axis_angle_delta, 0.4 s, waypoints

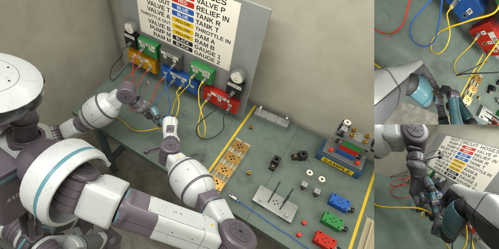R 581 -143 925, 47 26 -85, 74 42 53, 2, tips 24 41 133, 27 72 136, 9 55 79. L 569 -126 927, -16 -94 -32, -43 -23 87, 1, tips 21 -42 153, 24 -72 155, 9 -54 81. Base. Camera -68 -651 2067, 50 32 -80, 56 -83 2

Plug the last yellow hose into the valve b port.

right position: 0.0 0.0 0.0; gripper: 0.7; thumb: 0.0 -0.4 0.0; index: -0.1 0.5 0.0; middle: 0.0 0.0 0.0
left position: 0.0 0.0 0.0; gripper: 0.0; thumb: 0.2 -2.2 -0.8; index: 0.4 2.2 -0.9; middle: 0.0 -0.1 -0.1
base: 0.0 0.0 0.0
